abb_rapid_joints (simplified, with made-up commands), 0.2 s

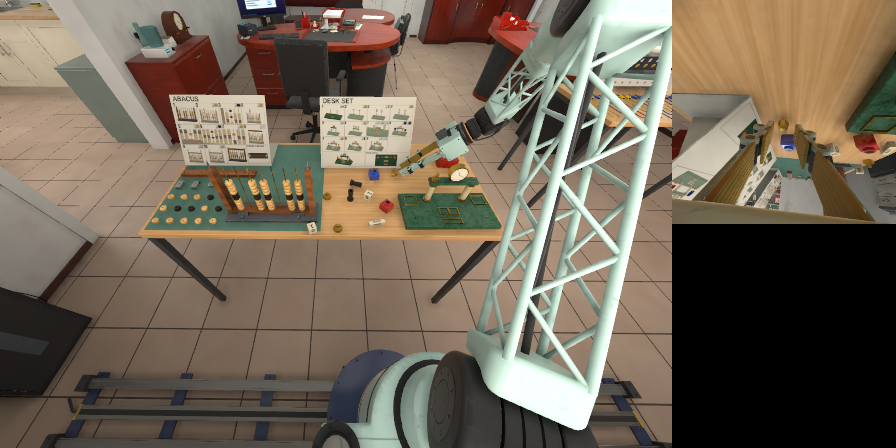R joints 22 54 89 51 62 42, 876 -92 818, 11 70 -71, -99 16 0, 41. Torso joints 24. Base. Camera 56 211 1447, 62 1 -79, 1 -100 0
MoveAbsJ [22.1,53.5,88.8,51.0,62.4,42.1], v10, fine, tool0;
g_MoveTo 40.9;
Set_torso [23.9];
Set_base [0.0,0.0,0.0];

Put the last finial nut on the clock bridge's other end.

MoveAbsJ [20.9,54.5,89.7,52.8,60.5,41.0], v150, fine, tool0;
